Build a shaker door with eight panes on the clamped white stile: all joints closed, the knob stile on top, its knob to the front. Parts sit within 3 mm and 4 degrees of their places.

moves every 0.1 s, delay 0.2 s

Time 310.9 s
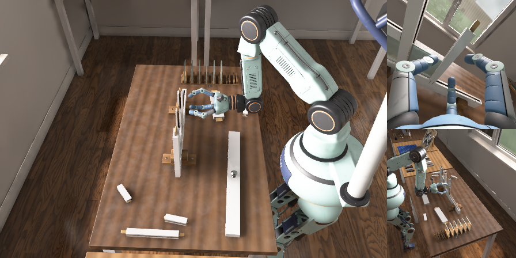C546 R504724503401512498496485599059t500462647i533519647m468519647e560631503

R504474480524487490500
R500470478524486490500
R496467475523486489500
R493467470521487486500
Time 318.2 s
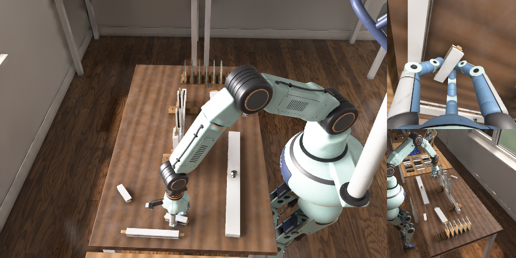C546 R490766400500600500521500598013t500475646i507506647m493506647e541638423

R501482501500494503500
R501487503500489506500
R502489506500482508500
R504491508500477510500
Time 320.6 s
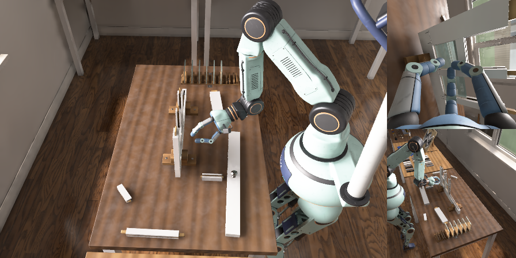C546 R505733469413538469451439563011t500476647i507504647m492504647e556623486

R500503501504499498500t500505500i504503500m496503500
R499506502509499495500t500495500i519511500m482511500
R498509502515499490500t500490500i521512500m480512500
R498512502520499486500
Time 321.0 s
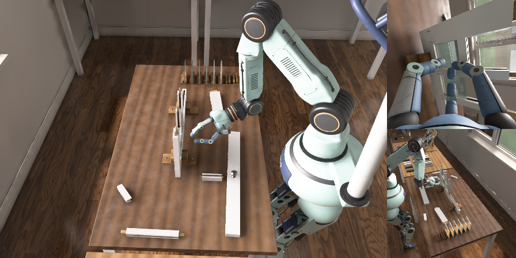C546 R505734470414543471449437558018t500477647i512507647m488507647e556621485

R500512500522502481500
R503511496521506477500
R510509488515512475500
R516508481507517474500
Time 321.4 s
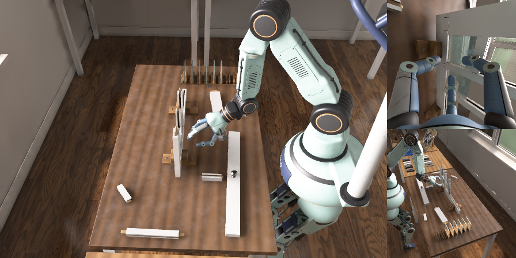C546 R506740470429570490433437540049t500467647i528516647m472516647e561611470

R519506471499519475500
R519505463491521478500
R516504460486522482500
R511502463484523485500
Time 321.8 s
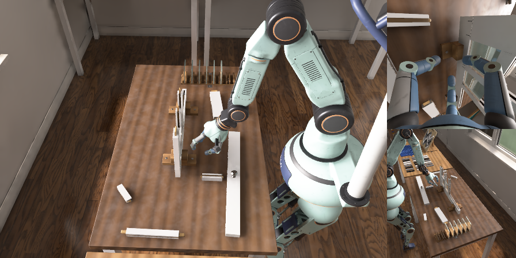C546 R515744457461592505430466563050t500467647i529516647m472516647e566605454

R509502472485524486500
R508502482488525486500
R507502489491525486500
R506503493491525487500
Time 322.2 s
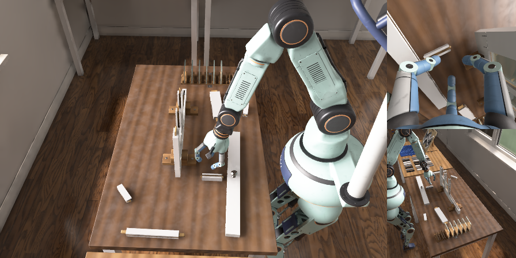C546 R520746447479598497450492586050t500467647i529516647m472516647e566605450

R506506493490526488500
R504507494490524489500
R502506494490520491500
R500506495492516494500
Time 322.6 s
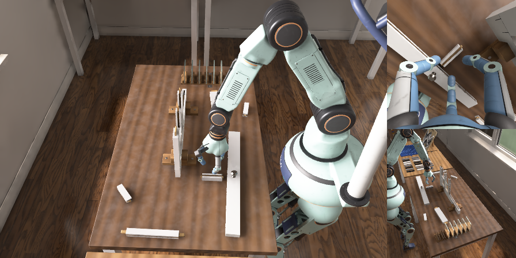C546 R523748444495599488485511598050t500467647i529516647m472516647e563608451

R500508497495510497500
R500510499498504498500
R500507500
R500503501500500500500
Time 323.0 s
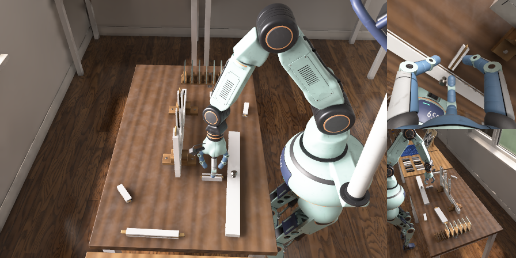C546 R523752442499598481503519598050t500467647i529516647m472516647e558611453

hold
R501500500
hold
hold
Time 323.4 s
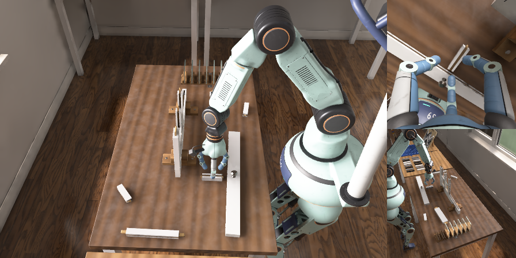C546 R523752442499598481503519598050t500467647i529516647m472516647e558611453

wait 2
R500506500
R500513500
R499516500499501500500
R500514499
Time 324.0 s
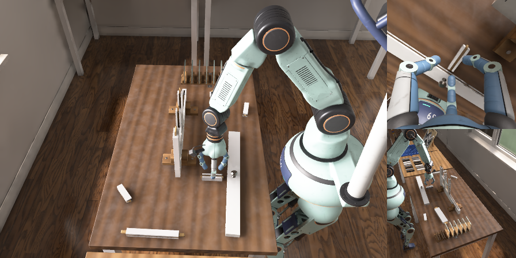C546 R523755442499598481503519598050t500467647i529516647m472516647e556613453

R500508500
R500503500
hold
hold
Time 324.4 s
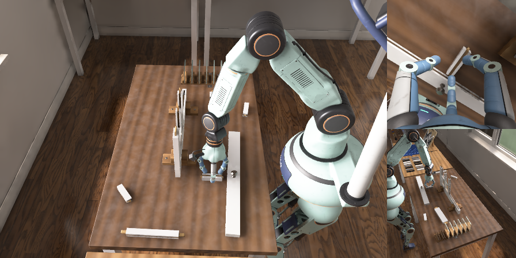C546 R523758442499598480503520598050t500467647i529516647m472516647e553616453

R500501500
R500502500
R500503500
R500503500
R500504500
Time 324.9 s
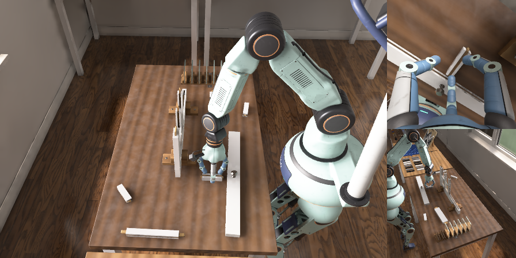C546 R523759442499598480503520598050t500467647i529516647m472516647e552617453

R501504500
R500503500
R500500500m499500500
hold
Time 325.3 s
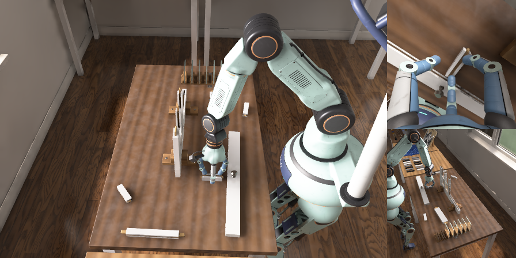C546 R523760442499598480503520598049t500467647i529516647m472516647e551617453

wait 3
Rm499501500
hold
R500501500
R500502500
R500501501
R500501503
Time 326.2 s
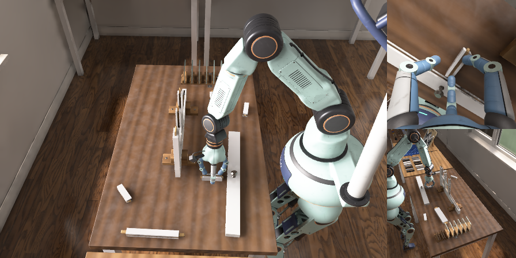C546 R523760442499598480503520598050t500467647i529516646m471516646e551617453

R500501504
R500501505i500501500
R500501504
R500501504
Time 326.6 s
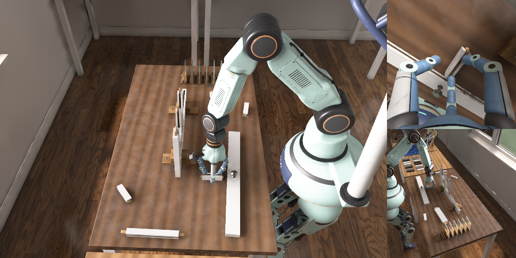C546 R523760443499598480503520598050t500467647i529516646m471516646e551617454

R500501504
R500502504
R500502504
R500502504
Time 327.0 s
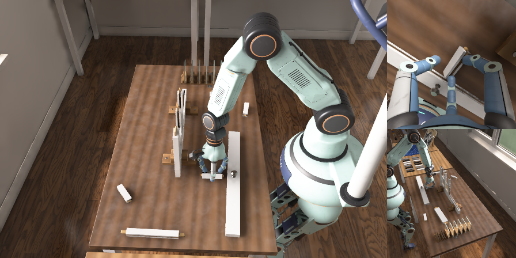C546 R523761445499598480503520598050t500467647i529517646m471517646e551618455

R500502504
R500502504
R500502504
R500502504
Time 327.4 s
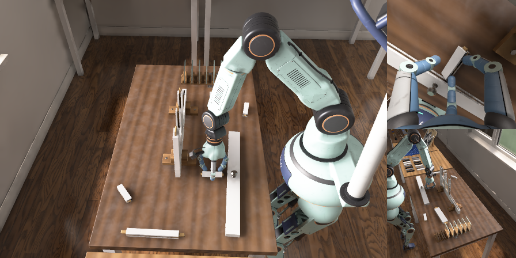C546 R523762447499598480503520598050t500467647i529517646m471517647e550618457

R500500505
R500497505m500499500
R500495505
R501495504
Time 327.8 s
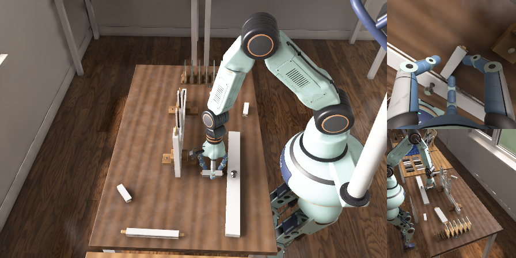C546 R523761449499598480503520598050t500467647i529517646m471517647e551618458

R500491503
R500485501
R500483500
R500484500
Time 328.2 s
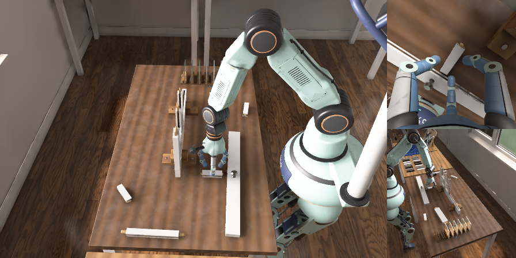C546 R523756450499598480503520598050t500467647i529517646m471516647e554615458

R500490500
R501497500500500500500
hold
hold
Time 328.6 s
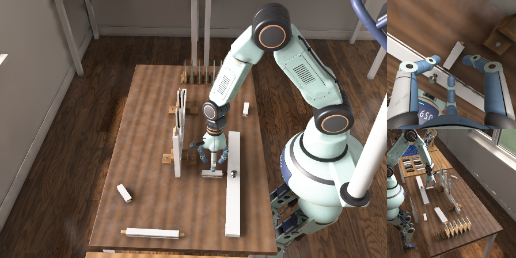C546 R524753450499598480503520598050t500467647i529517646m471516647e557612458

R499500501504500499500t500495500i504502500m496503500
R499500503509499499500
R499501504513499499500
R499503504514500500500i502501500
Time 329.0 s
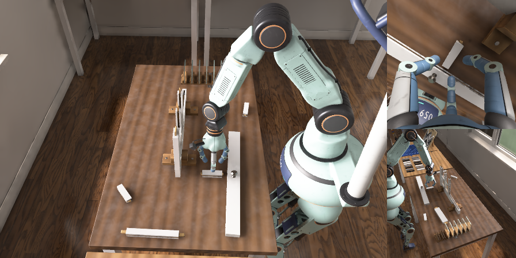C546 R523753451500599489503511599058t500463647i532518646m468519647e558612456

R499507503510500501500
R500509501
R500507500
hold
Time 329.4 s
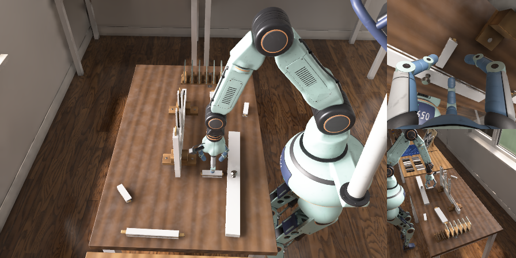C546 R523756453499600500503500600060t500462647i533519646m467519647e556613452

hold
hold
Rt500497500i494496502m506496502
hold
Ri494497502m506496502
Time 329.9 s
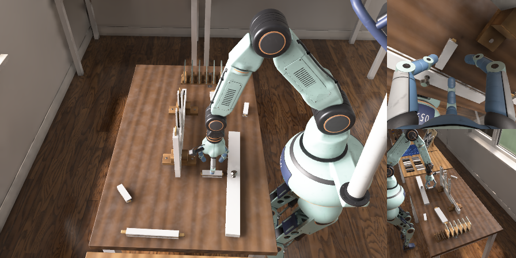C546 R523756453499600500503500600058t500460647i531518648m469518648e555613452

Ri494497502m506497502
Ri494497502m506497502
Ri493496501m507496501
Ri491495499m509495499
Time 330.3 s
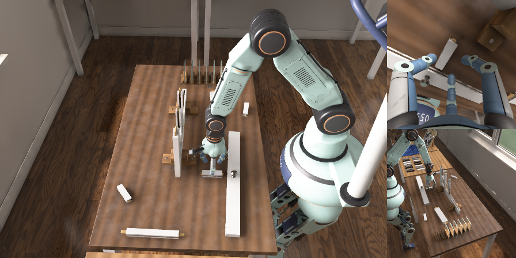C546 R523756453499600500503500600048t500459647i524514650m476514650e555613452

Ri490494498m510494498
Ri490494498m511494498
Ri490494497m510494497
hold
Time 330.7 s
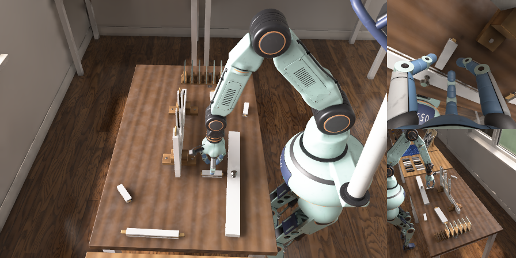C546 R523756453499600500503500600031t500459647i513507649m487507649e555613452

hold
R500508501m502499499
R500515501
R499518500
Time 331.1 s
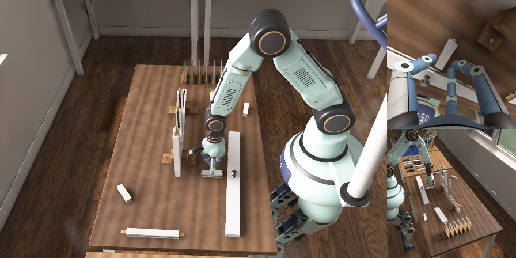C546 R523758453499600500503500600023t500459647i508504647m492504647e554614452

R500518500
R500515500
R500510500
R500505497
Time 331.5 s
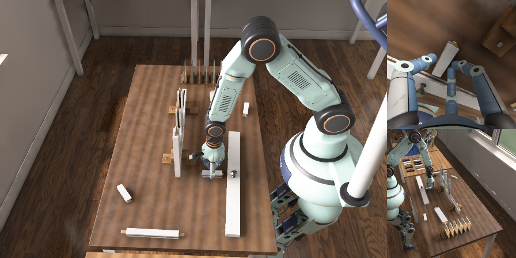C546 R523765453499600500503500600023t500459647i508504647m492504647e549620452

R500501495
hold
R500500499
hold
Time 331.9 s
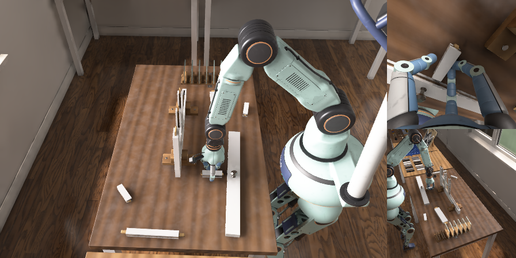C546 R523766451499600500502500600023t500459647i508504647m492504647e548621452

hold
Rt500514500
hold
Rt500513500
Rt500509499i499499500
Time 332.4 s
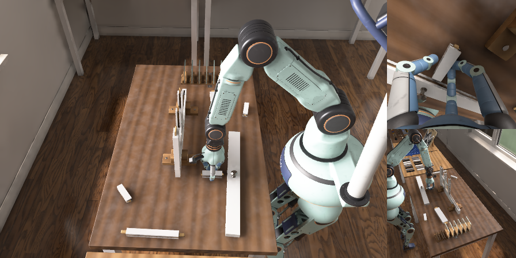C546 R523766451499600500503500600017t500469647i508505647m492504647e548621452

Rt500512498i498498500m501498500
Rt500515496i497496499m501496499
Rt500516494i497494498m502494498
Rt500516493i497491496m503491497
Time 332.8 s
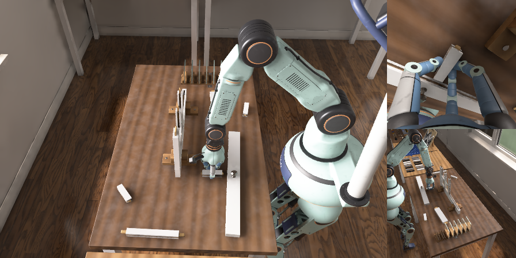C546 R523766451499600500503500600015t500474648i507507648m492507648e548621452

Rt500515493i496488495m504488496
hold
hold
R500491500
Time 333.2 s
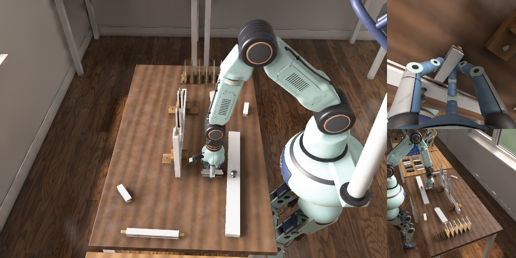C546 R523766451499600500503500600013t500475647i507506647m493506648e548621452

R500483500
R499483501501496502500
R499486503502491505500
R498488505502485508500
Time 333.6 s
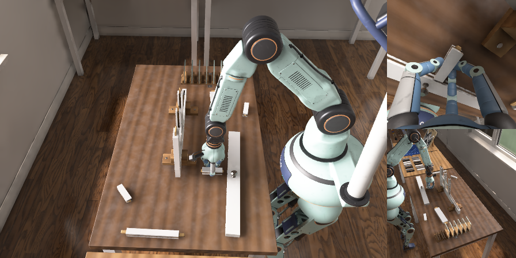C546 R523761452498600500500500600013t500475647i507506647m493506648e552617451

R496489508502481512500
R494489510502479514500
R492489513503478515500
R490488517503478517500
